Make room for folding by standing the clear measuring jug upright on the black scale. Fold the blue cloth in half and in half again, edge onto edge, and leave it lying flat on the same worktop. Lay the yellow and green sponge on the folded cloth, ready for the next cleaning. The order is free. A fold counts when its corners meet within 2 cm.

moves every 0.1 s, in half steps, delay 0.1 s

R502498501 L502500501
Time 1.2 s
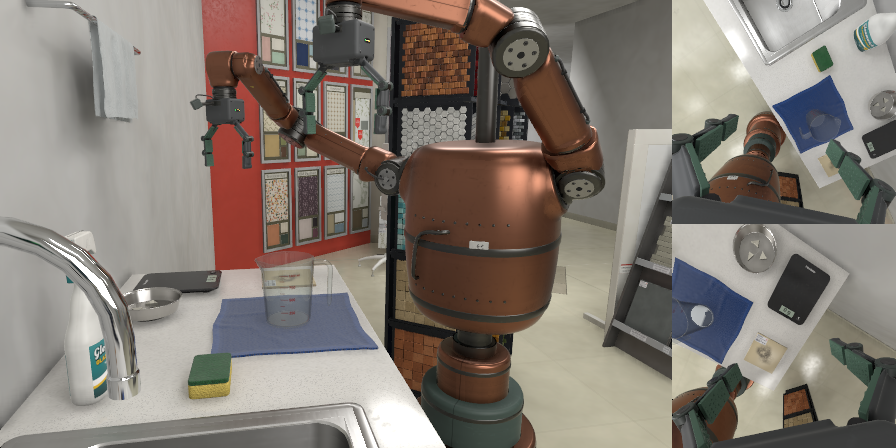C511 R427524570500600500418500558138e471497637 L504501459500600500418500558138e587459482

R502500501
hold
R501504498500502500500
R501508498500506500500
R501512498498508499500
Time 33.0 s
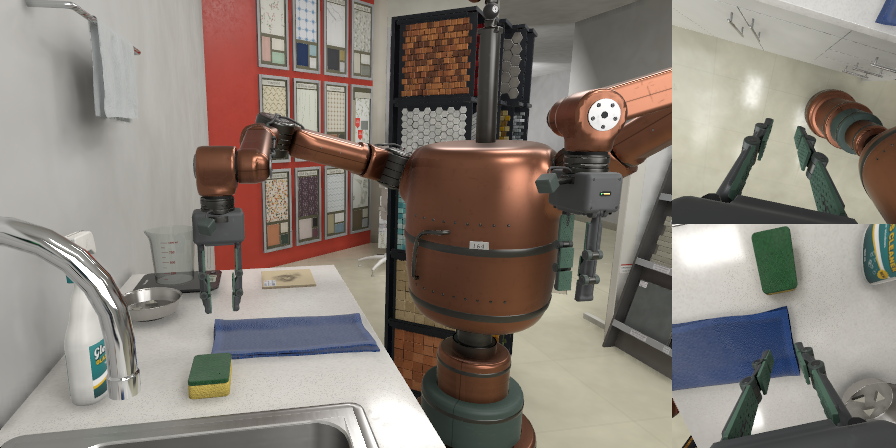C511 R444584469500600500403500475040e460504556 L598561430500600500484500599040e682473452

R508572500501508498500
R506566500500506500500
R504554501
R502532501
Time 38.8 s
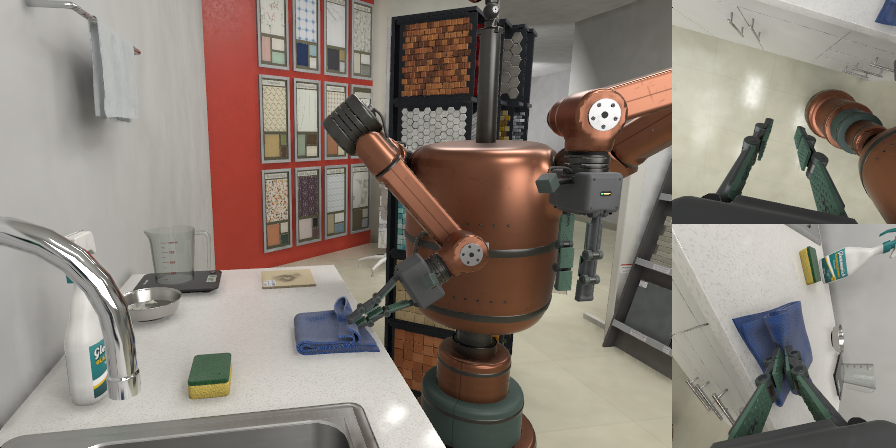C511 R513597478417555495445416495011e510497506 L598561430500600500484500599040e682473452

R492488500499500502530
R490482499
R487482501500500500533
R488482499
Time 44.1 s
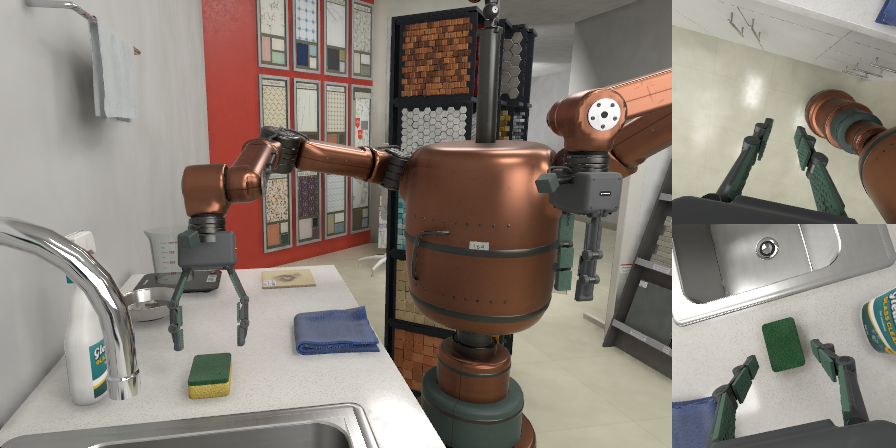C511 R447592434505596471401500483091e466513539 L598560430500600500484500599040e682473452

R502552486e509528482
R501532490
R501514496
hold
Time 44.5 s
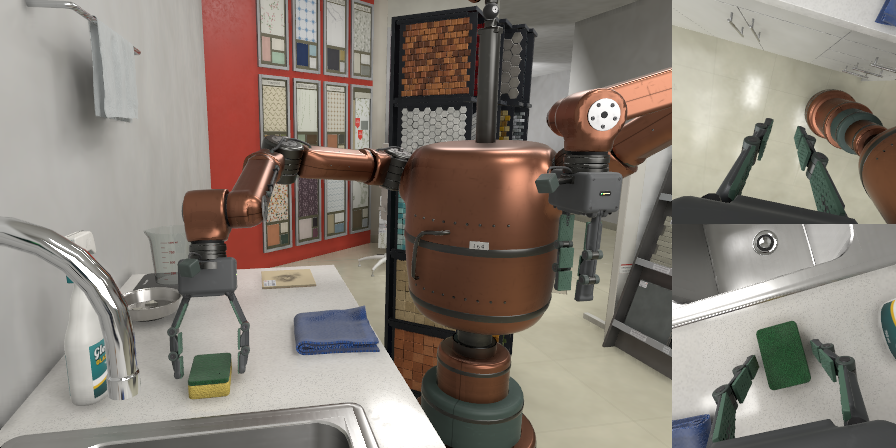C511 R447599432505596471401500483091e467517536 L598560430500600500484500599040e682473452

R501500502500500500460
R499500502500500500460
R500500500500500500460
hold
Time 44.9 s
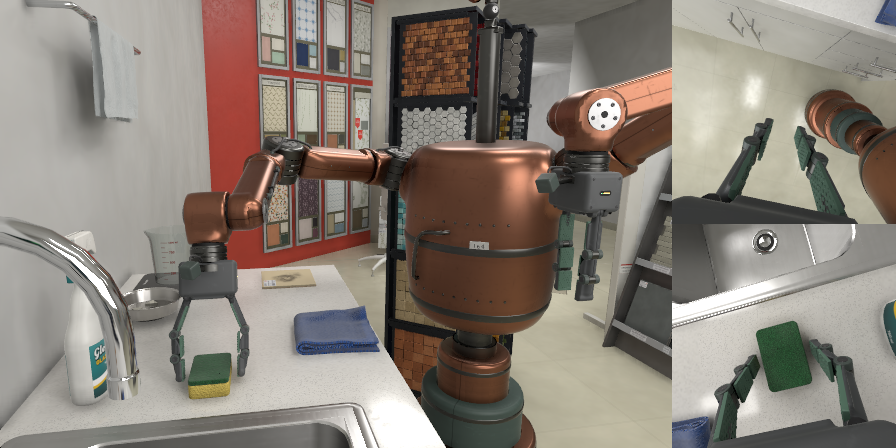C511 R447599433505596471401500483076e467517536 L598560430500600500484500599040e682473452

hold
hold
hold
hold
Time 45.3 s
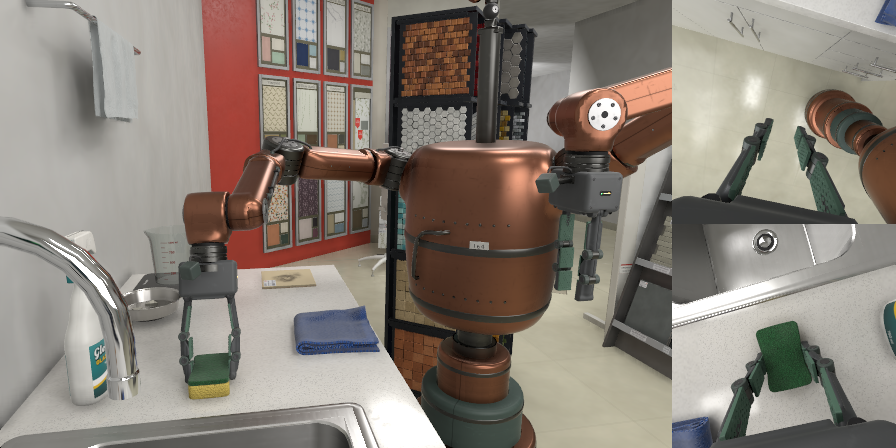C511 R448599432505596471401500483052e467517536 L598560430500600500484500599040e682473452

hold
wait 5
R503478505
R508454508
R520424518
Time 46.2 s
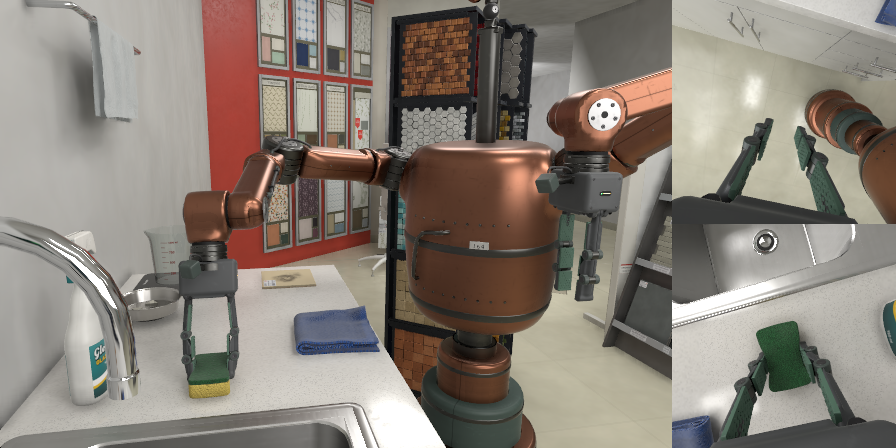C511 R448595433505596471401500483051e467515538 L598560430500600500484500599040e682473452

R535410532
R555418550e479430565
R573440569500502500500e475432580
R588468581e477440581
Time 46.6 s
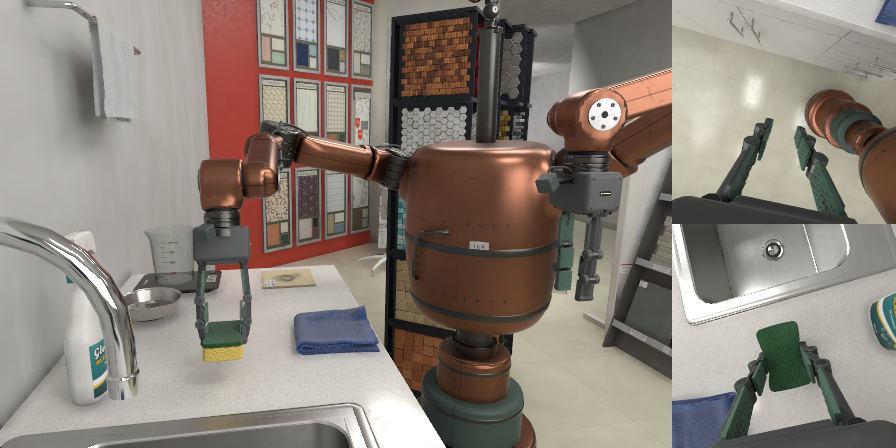C511 R458582442504595470401499484051e463505548 L598560430500600500484500599040e682473452

R595486587501502498500e479452579
R599498588
R599500588501502498500
R599500588
